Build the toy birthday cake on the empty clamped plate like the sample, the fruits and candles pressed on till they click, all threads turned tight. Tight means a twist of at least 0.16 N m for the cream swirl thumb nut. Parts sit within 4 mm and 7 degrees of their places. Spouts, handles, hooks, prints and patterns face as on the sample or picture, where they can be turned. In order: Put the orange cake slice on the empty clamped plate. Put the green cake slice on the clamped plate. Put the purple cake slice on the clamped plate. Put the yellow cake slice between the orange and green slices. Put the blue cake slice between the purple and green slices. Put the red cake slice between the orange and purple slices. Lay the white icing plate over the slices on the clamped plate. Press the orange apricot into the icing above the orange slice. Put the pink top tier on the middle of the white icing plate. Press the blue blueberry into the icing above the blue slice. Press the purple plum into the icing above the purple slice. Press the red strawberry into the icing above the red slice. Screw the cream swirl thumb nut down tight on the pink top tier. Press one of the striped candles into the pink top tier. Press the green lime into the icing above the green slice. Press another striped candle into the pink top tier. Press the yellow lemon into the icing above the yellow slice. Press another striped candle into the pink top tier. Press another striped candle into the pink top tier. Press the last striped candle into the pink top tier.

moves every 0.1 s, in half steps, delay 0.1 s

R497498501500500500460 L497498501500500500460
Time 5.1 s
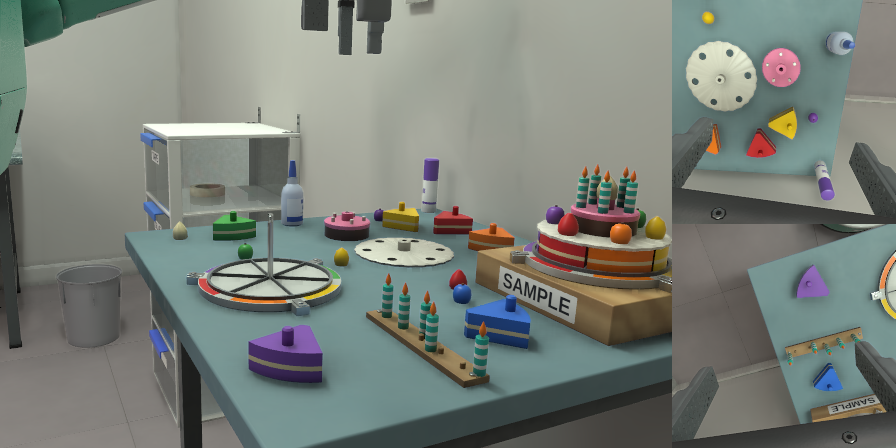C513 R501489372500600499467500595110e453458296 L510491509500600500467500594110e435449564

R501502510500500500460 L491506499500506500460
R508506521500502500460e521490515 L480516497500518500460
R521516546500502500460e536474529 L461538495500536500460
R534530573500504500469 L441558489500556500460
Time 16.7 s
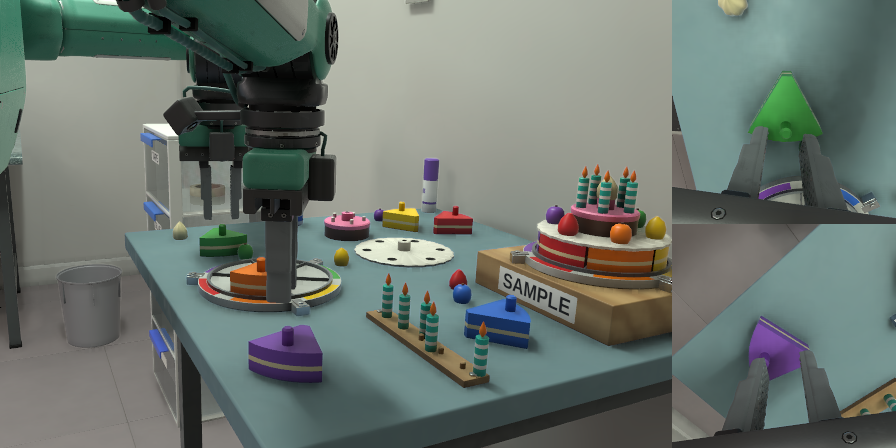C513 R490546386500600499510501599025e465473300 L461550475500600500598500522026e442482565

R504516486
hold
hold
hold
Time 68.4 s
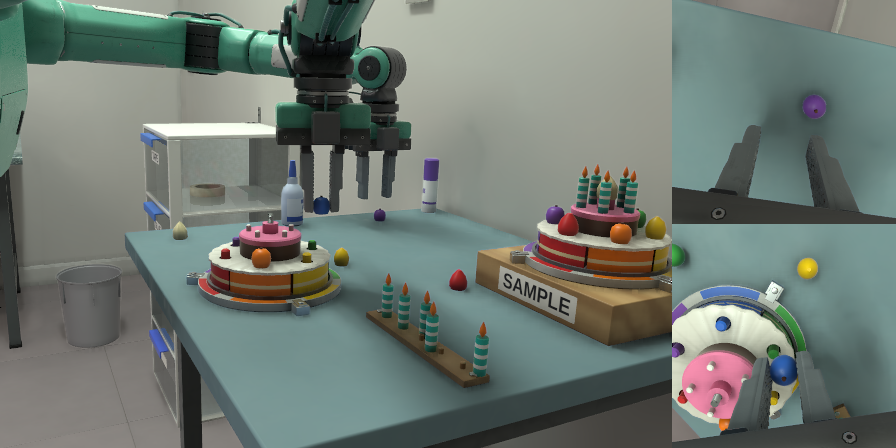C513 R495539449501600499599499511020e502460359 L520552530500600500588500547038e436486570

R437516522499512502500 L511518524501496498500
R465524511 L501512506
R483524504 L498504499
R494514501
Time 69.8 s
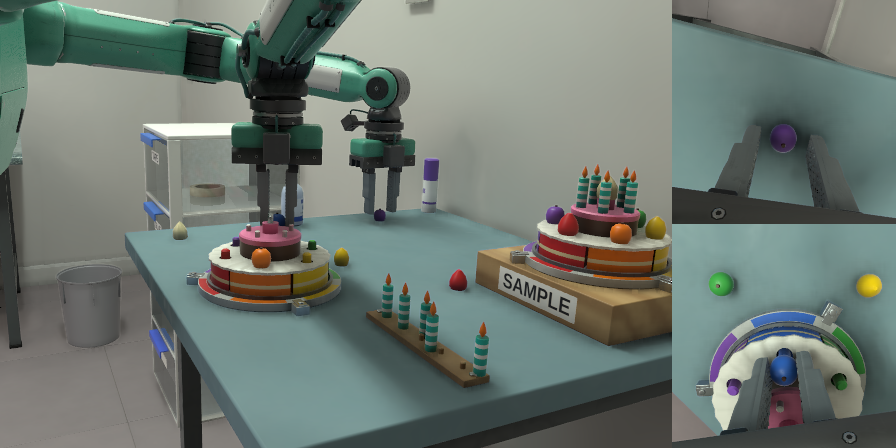C513 R483548454501600499600499504020e505462369 L522561535500600500587500550038e437490570

R498514499 L498510499
R498512499
R498510499
R498510499
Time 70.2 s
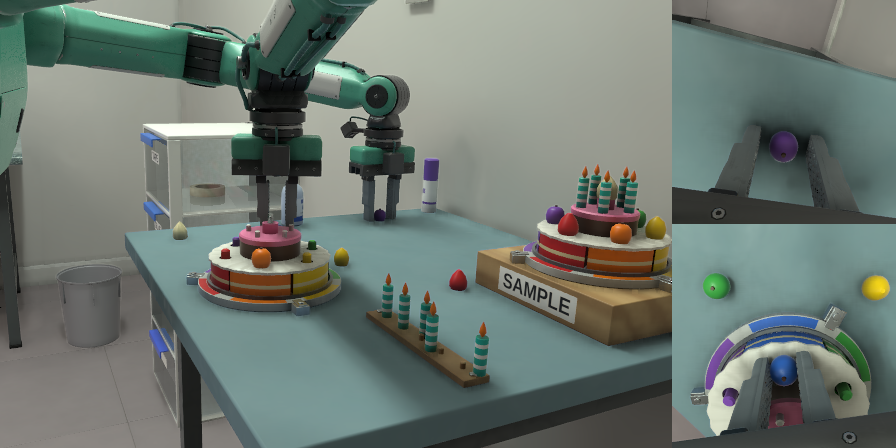C513 R483551454501600499600499504020e505464370 L522563535500600500587500549038e437492569

R498514499
hold
hold
hold
R498506499
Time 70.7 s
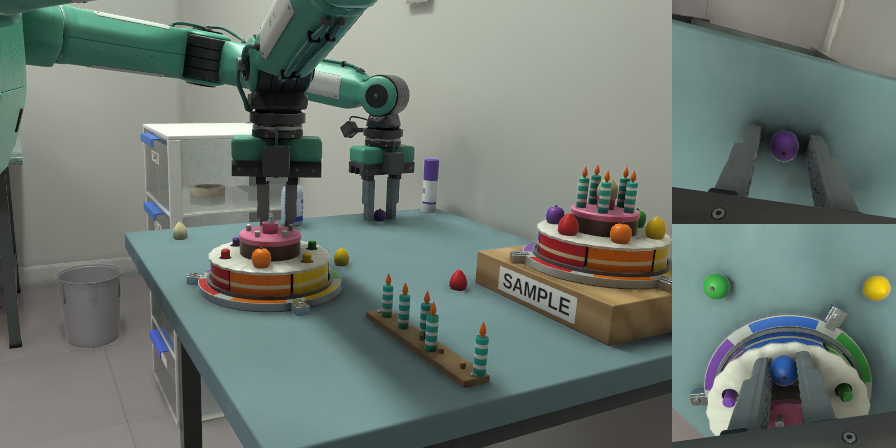C513 R483551454501600499600499504020e505465370 L522563535500600500587500549038e437492569

R498500499501500498510 L498498499500500500463
R498498499
hold
hold
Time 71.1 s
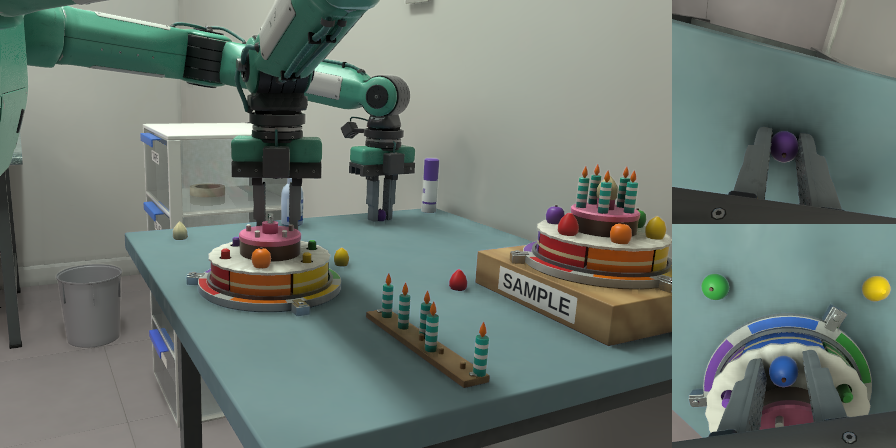C513 R483551454501600499600499504030e505465370 L522563535500600500587500549020e437492569

R498496499 L497494498
R500484500500502500500 L494484494
R504468498500504500500e495480492 L489470484500498500500
R518450494500510500500e492472483 L472458454500494500500e501478503
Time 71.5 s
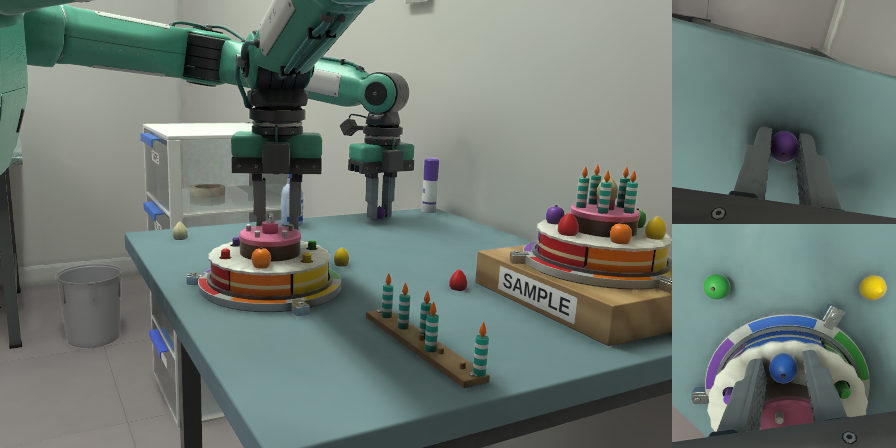C513 R484549454501600499600499503030e505464370 L522561534500600500587500550020e436491570

R539440491500520500500e490474470 L453454424500492500500e500476500
R569454484500536500500e491484466 L443458403500490500500e502480497
R594476481500550500500e493496465 L436466394499488502500e509488494
R608502478500556500500e496510472 L434472390499488502500e512490484
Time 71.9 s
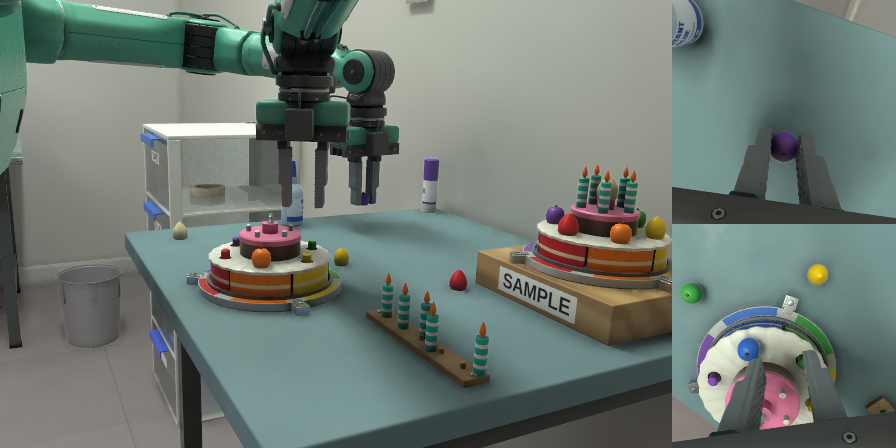C513 R494539452501600499599499484030e503458364 L512552518501600500583499555020e436486571

R614518477500558500507e500516481 L433474388499488502500
R614528477500558500500 L432478387499488502500
R608532478500556500500 L433480388500488500500
R607534480499556497500 L433480388500488500500
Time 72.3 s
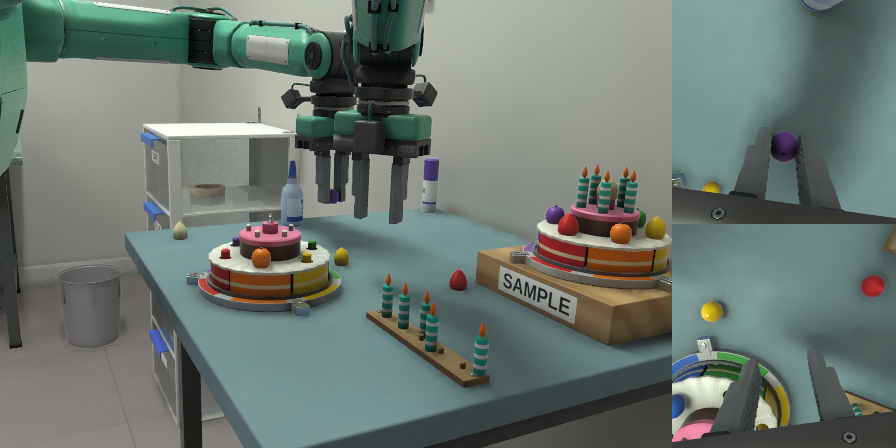C513 R518543447500600499584500445037e503461359 L498547495500600500578500562020e439484568

R603536479499554497500 L432480389499488502500
R583534484499544497500 L432482389499488502500e543492447
R561530489501532498500 L432484389500488500500
R531522496501516498500 L432486389500488500500
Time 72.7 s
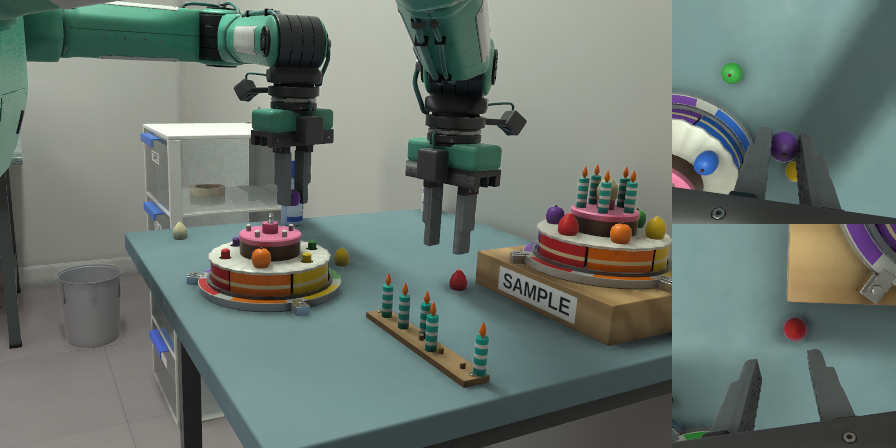C513 R538550443500600499559499419037e504467360 L484544471500600500572500569020e447483558

R510516499 L434490395499488502500
R499508502 L445498411497490501500
L457506433498492499500
L476512464
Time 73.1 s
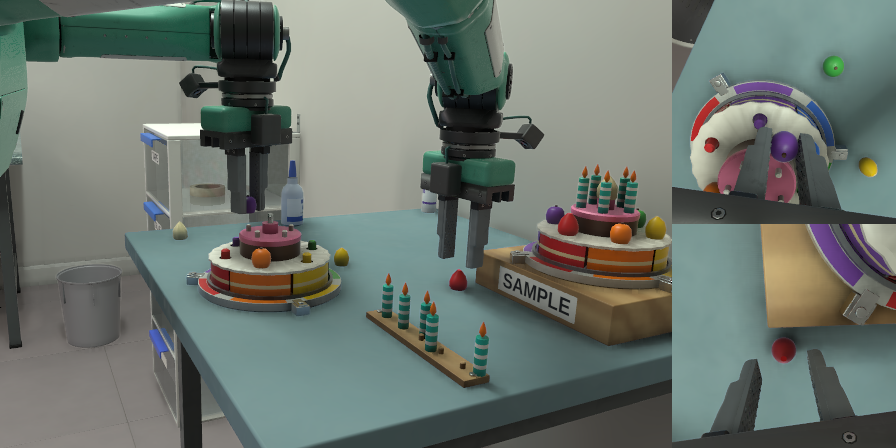C513 R541554443500600499556499417037e504470362 L472542451500600500566500575020e456483544

R497498501500502500500 L490514486
L496510500
hold
L499498502
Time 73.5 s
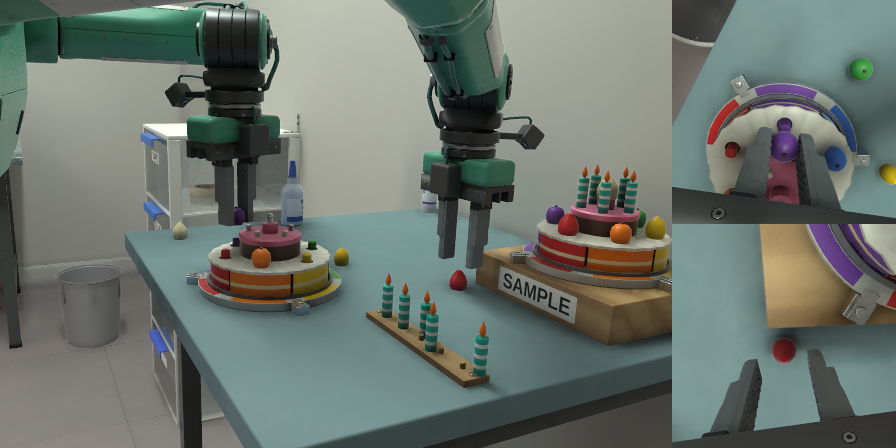C513 R541554443500600499555499416037e504470361 L470545448500600500566500575020e457484540

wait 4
R496496502
hold
hold
R499498502
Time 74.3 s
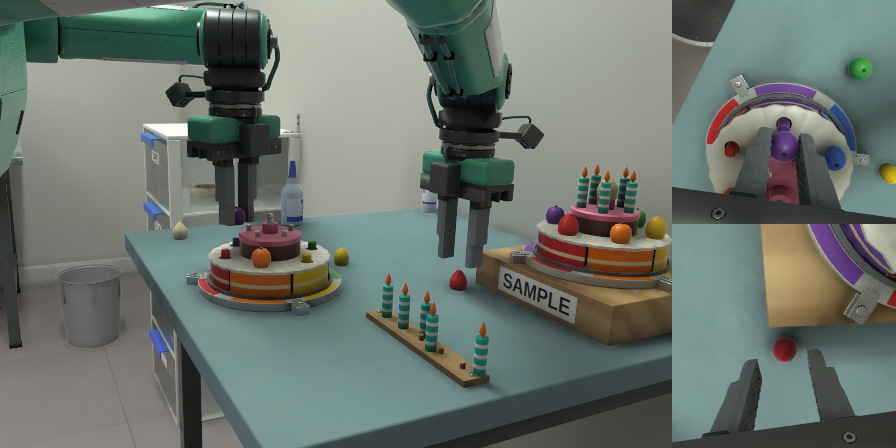C513 R541553443500600499555499416037e504470361 L470545448500600500566500575020e458484540

hold
R497506501 L497504501
R497518501 L496512502
R497530501 L496518502
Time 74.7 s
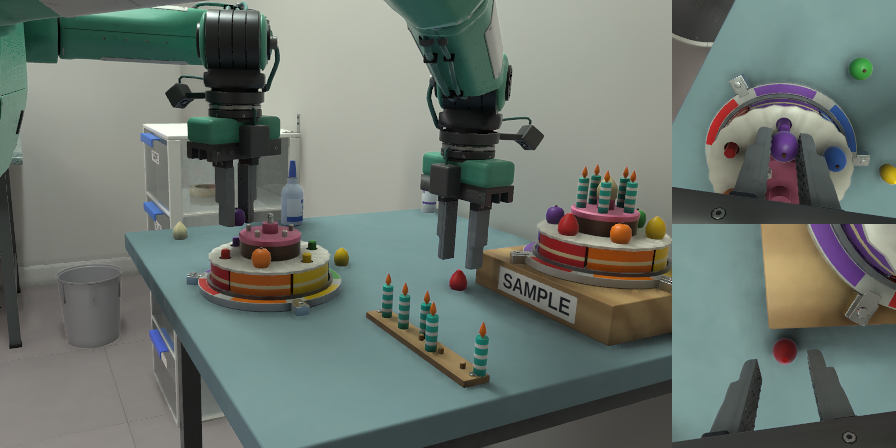C513 R541555443500600499555499416037e505470362 L470546448500600500566500575020e457485540

R497532501 L496520502
R497526501e504512512 L497520501
R497516501 L497516501
R497506501 L497512501
